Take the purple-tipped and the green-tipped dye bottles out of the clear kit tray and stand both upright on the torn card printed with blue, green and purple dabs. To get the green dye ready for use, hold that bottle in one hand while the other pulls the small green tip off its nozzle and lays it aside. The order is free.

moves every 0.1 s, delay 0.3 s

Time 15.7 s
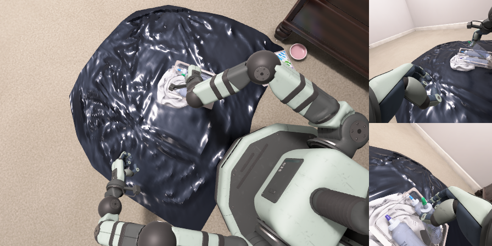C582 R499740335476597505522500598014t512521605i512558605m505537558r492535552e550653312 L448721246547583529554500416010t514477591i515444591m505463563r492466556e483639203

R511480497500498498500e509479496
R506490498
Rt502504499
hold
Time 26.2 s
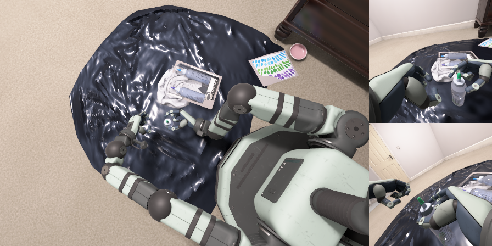C582 R477745287406517471471501596030t512510604i512570605m505537559r492534552e540671294 L460737284555583509517500401010t514477591i515444591m505463563r492466556e482676216

Rr500500501
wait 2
R501499500501500497500 L505502501
R502499500502499493500 L510505501
R502499500504499488500 L515507501
R503499500505500485500 L519508501
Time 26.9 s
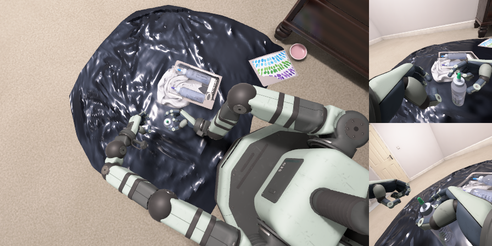C582 R477745287406517471471501596033t513508604i512571605m505536562r492534555e540671294 L460737284555583509517500401010t514477591i515444591m505463563r492466556e482676216

R503498500506500484500 L519506501
R502499500506500484500t500498500i500501500 L517503501
R501501500505500484500e501487499 L513501501
R500502500505500484500 L509500501
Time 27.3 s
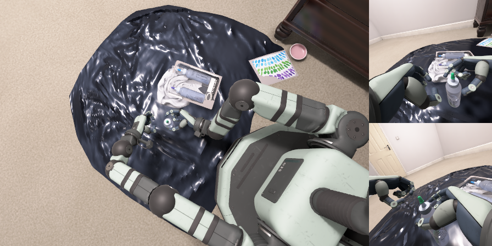C582 R478745287410534472470501596033t513508604i512571605m505536562r492534555e541666297 L465740285556583509517500401010t514477591i515444591m505463563r492466556e484670220

R500503499506500483500 L505499501
R499504499506500483500e500496499 L502500500
R498504499505500484500e501499502
R498504500505500484500e500499499
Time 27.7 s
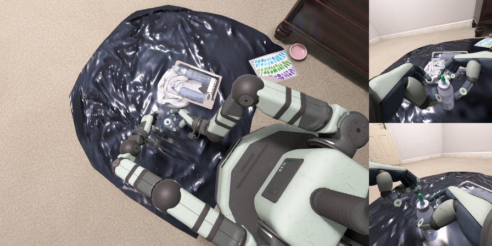C582 R479747287421556475470501596035t513507604i512572605m505536562r492534555e541660297 L471741286555583509517500401010t514477591i515444591m505463563r492466556e486664224

R498504499505499487500
R497505499503499491500
R496504499502500495500
R497503499
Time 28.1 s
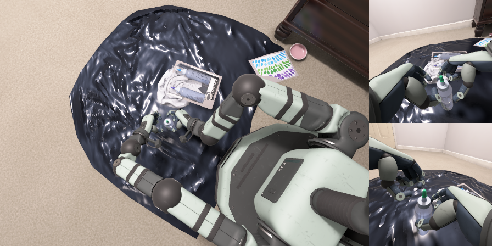C582 R479749287438576481470500596035t513507604i512572605m505536562r492534555e541658297 L471741286555583509517500401010t514477591i515444591m505463563r492466556e486664225

hold
R500500499
Rt500502500i500498500
R500500500t500505500i500495500
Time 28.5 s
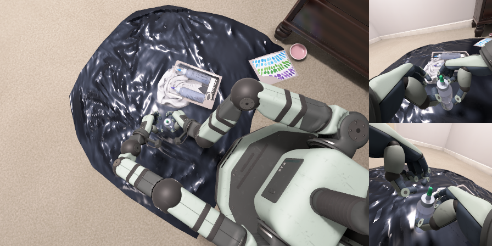C582 R478751287445582483470499595035t513507604i512572605m505536562r492534555e540659294 L471741286555583509517500401010t514477591i515444591m505463563r492466556e486664225

hold
Rt500505500i500495500
Rt500504500i500495500
Rt500504500i500495500
